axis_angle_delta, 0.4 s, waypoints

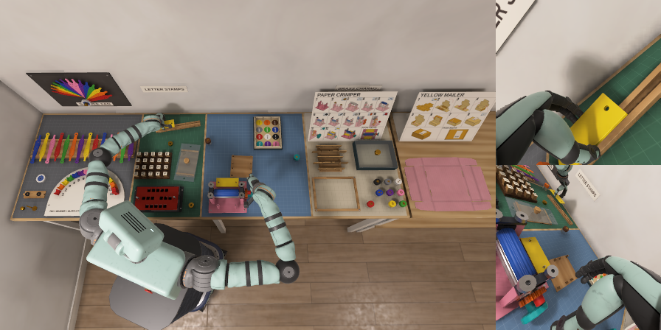R 488 -269 198, 0 0 -100, 77 64 0, 69, tips 13 -1 105, 20 80 105, 5 80 105. L 690 350 58, 0 -1 -100, -85 -53 0, 43, tips 13 -11 104, 20 -66 105, 5 -66 105. Base. Camera 136 -381 1420, 34 13 -93, 37 -93 0

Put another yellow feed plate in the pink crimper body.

right position: 0.0 0.0 0.0; rotation: 0.94 -0.33 -0.03 0.1; thumb: 0.0 0.0 0.0; index: 0.0 0.0 0.0; middle: 0.0 0.0 0.0
left position: -1.9 -3.9 6.2; rotation: 0.44 -0.64 -0.63 2.6; gripper: 2.8; thumb: 0.1 -2.1 -0.4; index: -0.1 1.1 -0.2; middle: -0.1 1.1 -0.3
base: 0.0 0.0 0.0
